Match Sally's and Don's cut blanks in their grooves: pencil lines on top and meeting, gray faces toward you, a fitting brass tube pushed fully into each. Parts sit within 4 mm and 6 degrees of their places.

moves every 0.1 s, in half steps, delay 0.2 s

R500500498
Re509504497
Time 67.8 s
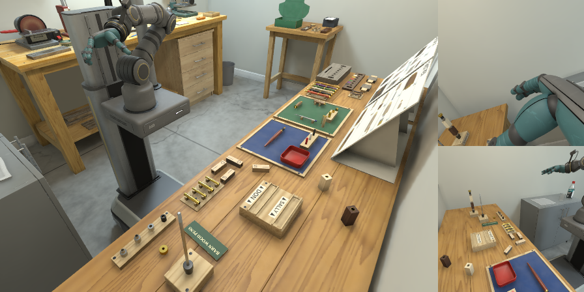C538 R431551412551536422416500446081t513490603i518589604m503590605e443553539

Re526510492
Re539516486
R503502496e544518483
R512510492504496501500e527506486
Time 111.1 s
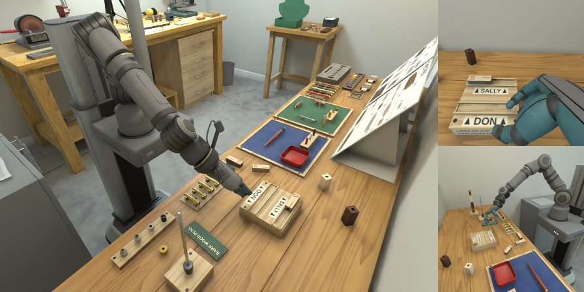C538 R521619365549578539543517411018t513518604i513560605m505537562e433535409

R540524619483550493500
R537524614482550489500
R533528605482546487500
R529528592484540485500
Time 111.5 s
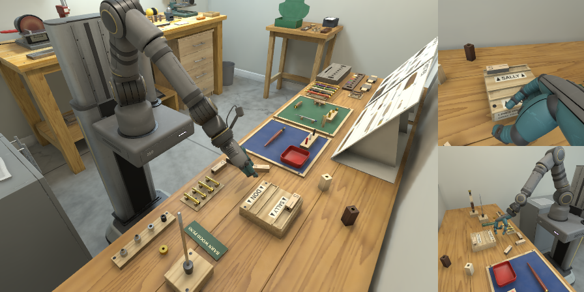C538 R529624387561579512510507401018t513518604i513560605m505537562e445530424

R523530567488528488500
R517530542492516490500e543526485
R511522520497508495500
hold
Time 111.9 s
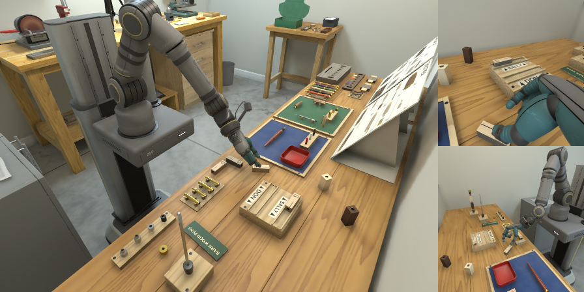C538 R533628397566575497495500400018t513518604i513560605m505537562e454533426

hold
R500500498
hold
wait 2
R498500498
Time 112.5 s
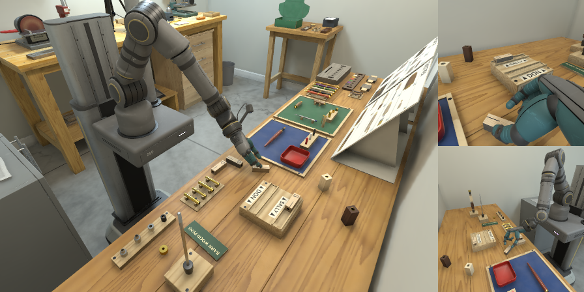C538 R534630398567574496493500400018t513518604i513560605m505537562e455534425

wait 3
R502512498
R504524499500498500500
R507532497
R507530497
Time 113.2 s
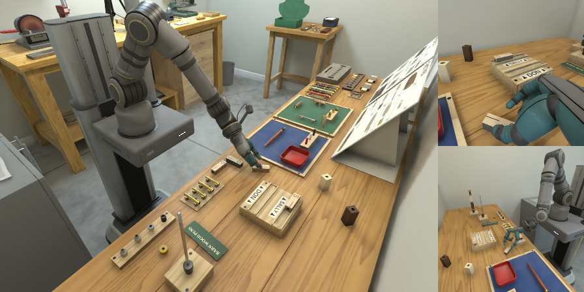C538 R534632398567574496494500400018t513518604i513560605m505537562e457535424

R504520499
hold
hold
hold
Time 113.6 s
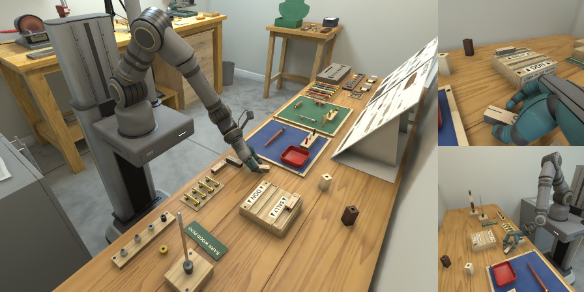C538 R535636398567574496494500400018t513518604i513560605m505537562e459538422

Rt500502501i500497500
Rt500504501i500495500
Rt500504500
Rt500506500i500495500
Rt500505500i500495500
Rt500504500i500495500
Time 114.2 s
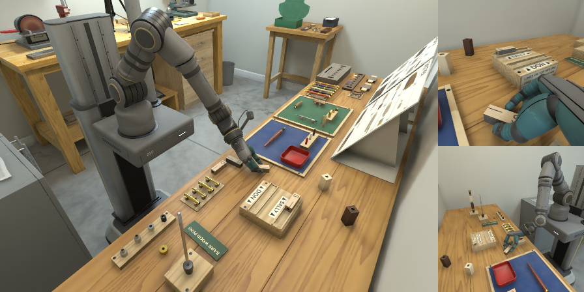C538 R535636398567574496494500400012t513522605i513556605m505537562e459538422

Rt500505500i500495500
Rt500503499i500496499
Rt500507498i501493498m500500498
Rm500500497
Rt500509498i501492498
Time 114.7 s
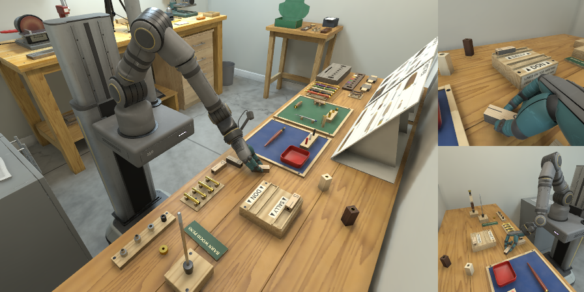C538 R535636398567574496494500400007t513525605i513552606m505537562e459538422

Rm500500497
hold
hold
R499480496m500500497
R500460488500496500500
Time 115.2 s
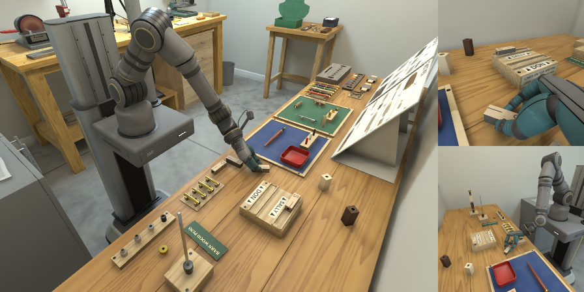C538 R535636398567574496494500400006t513526605i513552606m505537558e459538422

R505446460504482501500
R510444429506464499500
R514448395510450500500
R513456376512440502500
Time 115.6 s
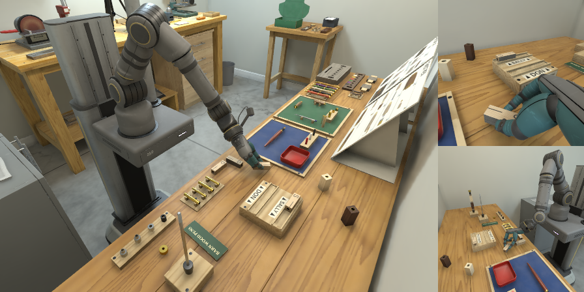C538 R536628393567574504503502400006t513526605i513552606m505537555e453534422

R513466364511434506500
R512472358511432506500
R513476352509434506500
R511480354510436504500e474634378
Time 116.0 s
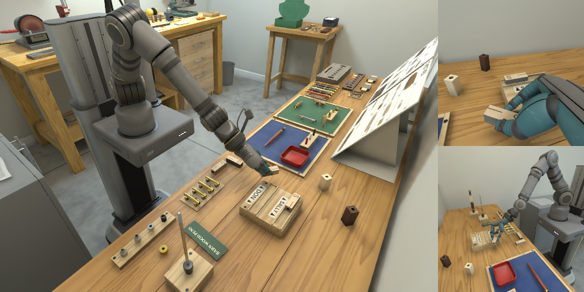C538 R539622376560574530536508407006t512526605i513552606m505537555e442540406

R510492372508444503500e517636412
R511502392508450503500
R510512420506462503500
R508518441504474503500
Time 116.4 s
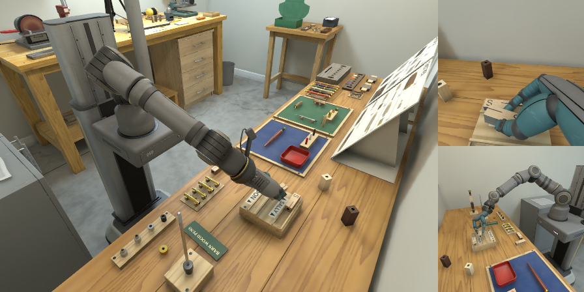C538 R540620353542574553567515427006t512526605i513552606m505537555e442562388

R506516465502486502500
hold
R501502494500498500500
R498498498
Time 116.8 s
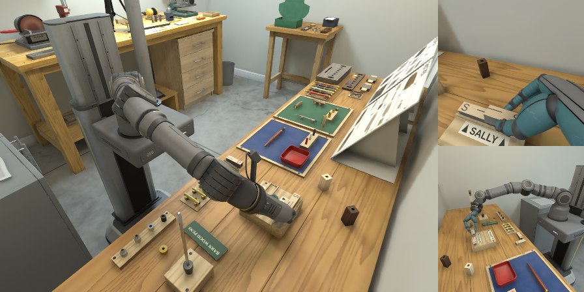C538 R541622343531573560577518439006t512526605i513552606m505537555e453578387

hold
hold
hold
R500498500
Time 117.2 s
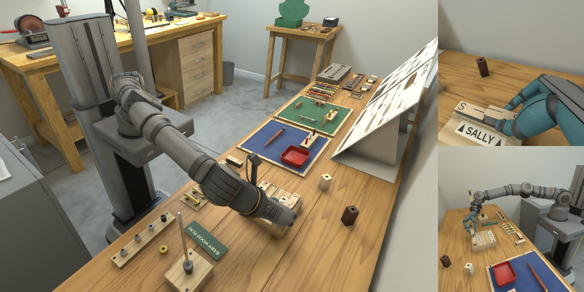C538 R541623343531573561577518439006t512526605i513552606m505537555e453578387

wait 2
R502508502502502502500
R504518503503502505500
R504520503503502505500
R504516501
R504508501
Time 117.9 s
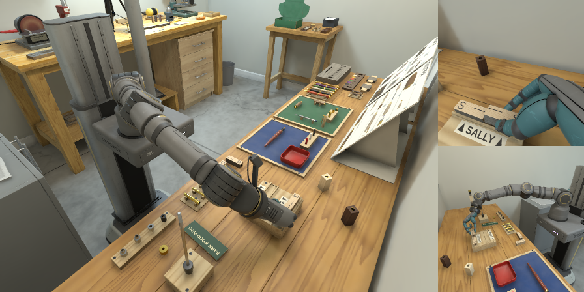C538 R542625343530573561576520438006t512526605i513552606m505537555e454579388

R506502501
R504500501498500498500
R502500500495500495500
R498500500490500488500
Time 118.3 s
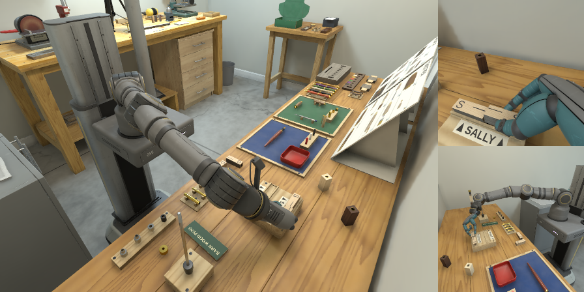C538 R543626343531573561576520438006t513526605i513552606m505537555e456581388

R498502502487500482500
R495504503485500479500
R495504503487500482500
R495504503490502486500
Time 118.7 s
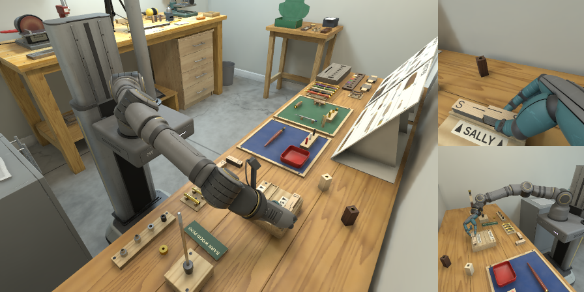C538 R543626344537574556577509437006t513525605i513551606m505537555e448576386

R496504501493502491500
R496502501495500495500
hold
R500500500
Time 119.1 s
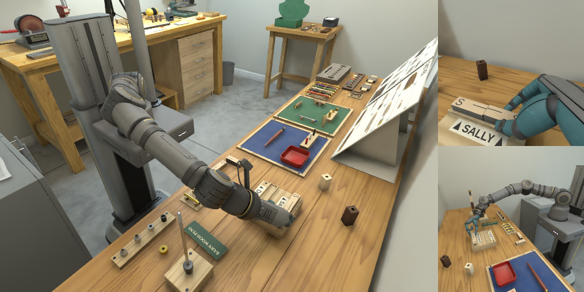C538 R542627344542574552577501437006t512525605i513551606m505537555e443575384

R500500500
hold
Rt502509498m500500499
hold
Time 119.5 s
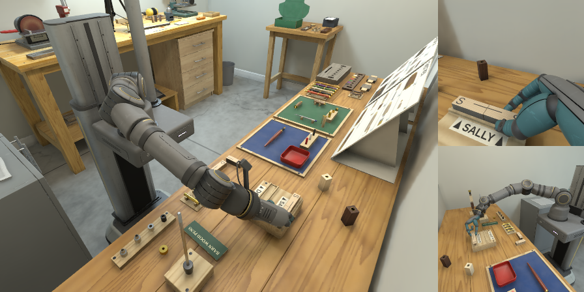C538 R542627344542574552578500437006t512525605i513551606m505537555e443575384

hold
R498502500
hold
hold
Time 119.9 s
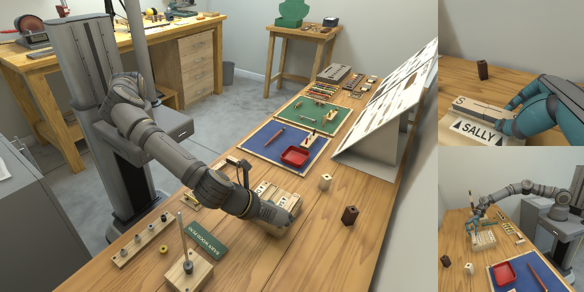C538 R542627344542574552578500437006t513526605i513552606m505537554e443575384

R500500500
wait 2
Rt500504499i501496499
Rt500501500i500500501
Rt500499500i500501500
Rt500498500i499501500
Rt500498500i500502499
Rt500497500i500503500
Rt500494499i500507499m500499502
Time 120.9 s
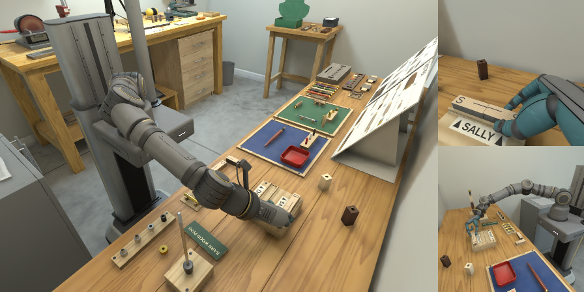C538 R542628344542574552578500437009t513524605i513554606m505537554e443575384

Rt500496499i500505499m500500504
hold
Rm500500505
Rm500500505
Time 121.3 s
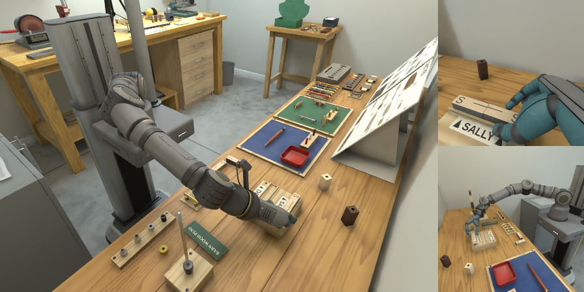C538 R542628344542574552578500437016t513519604i513560605m505537557e443575384

Ri500499500m500500502
Rm500500502
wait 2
R498480502i500501500
R494462509497500506500
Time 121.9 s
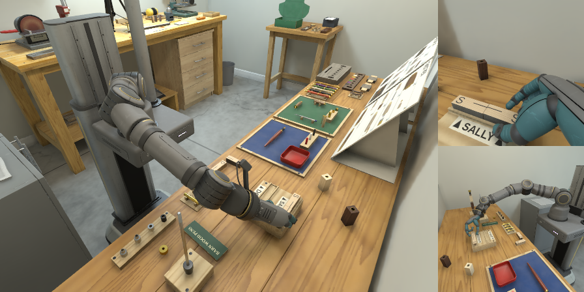C538 R542627344542574552578500437016t513519604i513559605m505536562e443575384

R482460531490500521500
R468472557481500537500
R454486579473498548500
R446494588468496555500
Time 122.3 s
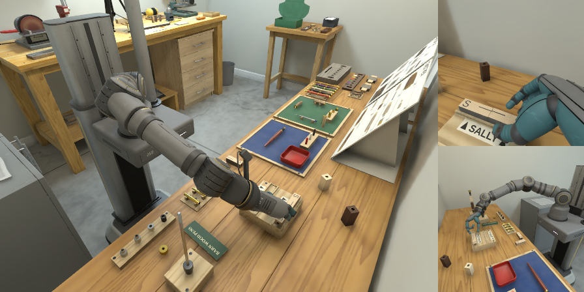C538 R539622349534581548577505437017t513519604i513560605m505536562e441564387

R441500593464494557500
R441502595460492556500
R441504597455490551500
R438506599451488548500
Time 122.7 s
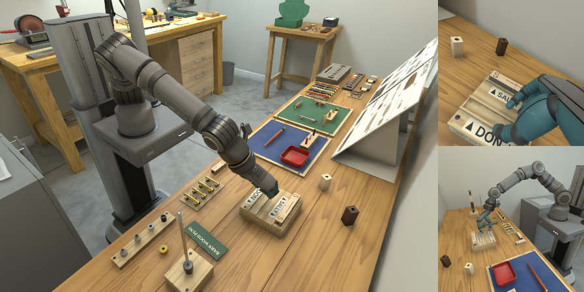C538 R529623364504595530576517437017t513519604i513560605m505536562e445543403

R438506601448488542500
R438508603445490537500
R437510605440492532500e496462605
R438512603438492528500
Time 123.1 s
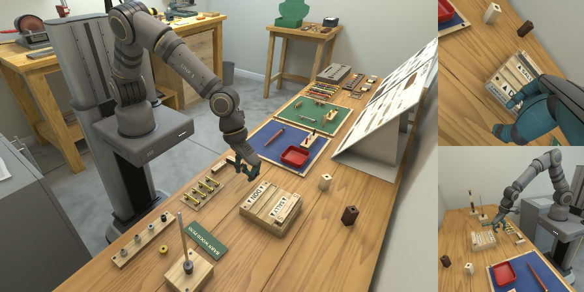C538 R517624381477597500575518436017t513519604i513560605m505536562e448531425

R443514594439494522500
R451514583444496517500
R465520559458498511500
R476524534473498505500
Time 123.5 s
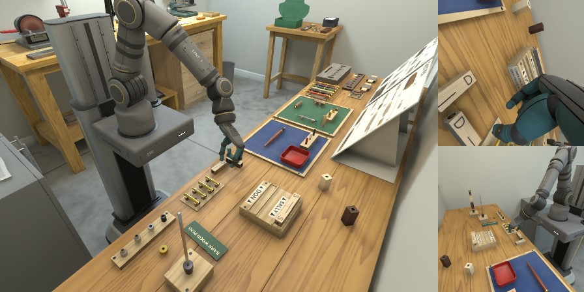C538 R506627398463585463575504434017t513519604i513560605m505536562e447527437

R487520514
R493512505496500501500
hold
hold
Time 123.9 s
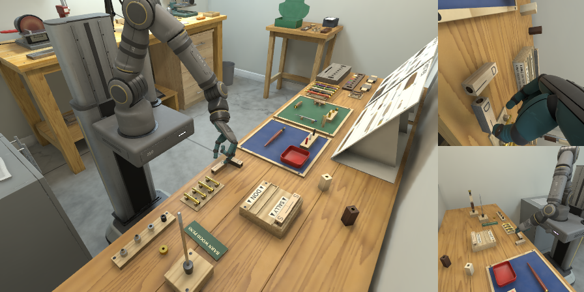C538 R503629401462581455576499435017t513519604i513560605m505536562e451529439

hold
R499514496
R499526496
R497534493
R497530495
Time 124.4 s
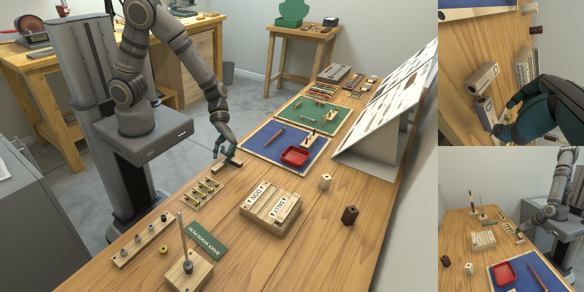C538 R503632401462581455575500434017t513519604i513560605m505536562e452529438

R497520495
hold
hold
hold
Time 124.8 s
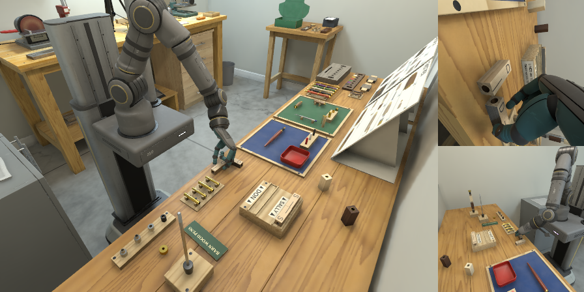C538 R503636400462581456575500434017t513519604i513560605m505536562e455531437

Rt500502500i500498500
Rt500504500i500496500
hold
Rt500503500i500496500
Rt500503500i500496500
Rt500503500i500496500
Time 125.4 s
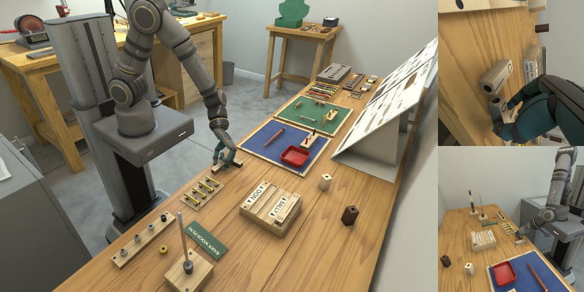C538 R503636400462581455575500434011t513523604i513556605m505536562e455531437

Rt499503500i500496500
Rt499503500i500496500
Rt500501499i500498499
Rt501505498i501494498m500500498
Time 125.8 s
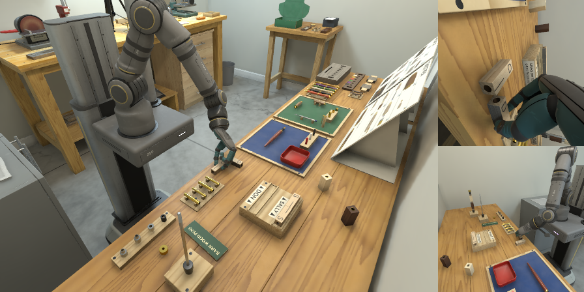C538 R503636400462581455575500434007t513525604i513553606m505536562e455531437

Rt501506498m500500497
hold
Rm500500497
Rm500500497
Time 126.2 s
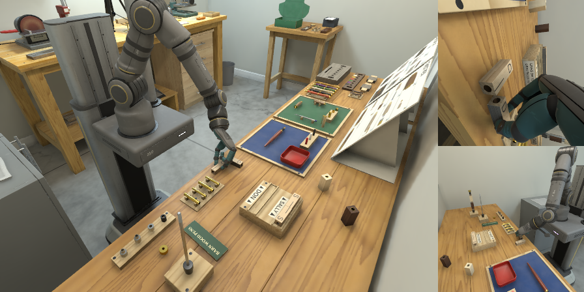C538 R503636400462581455575500434006t513525604i513552605m505536560e455531437

hold
Rm500500497
R500498498
R501480496
R508460489502500502500m500501498
R532450467503498505500
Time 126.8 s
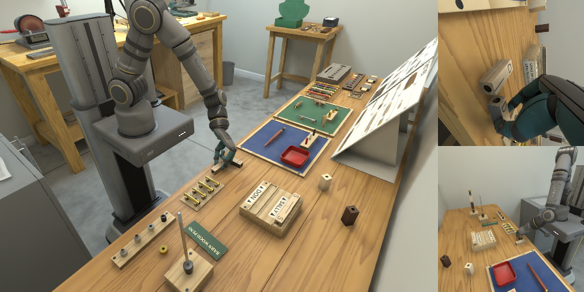C538 R503635400462581456575500434006t513525604i513552605m506537555e455531438

R561452442505498507500
R583460421507496507500
R593466411508494510500
R595470407508494510500
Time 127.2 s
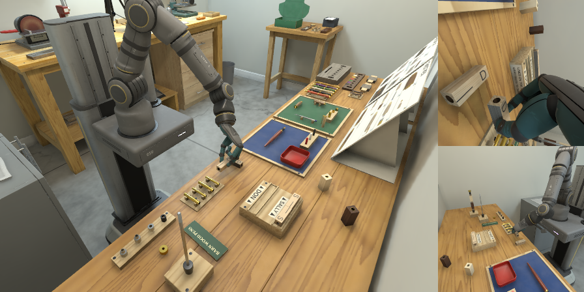C538 R511627392459581457576504435007t513525604i513552605m506538554e454531435

R595474407507494509500
R593480411507494507500
R585486417507494507500
R566496434
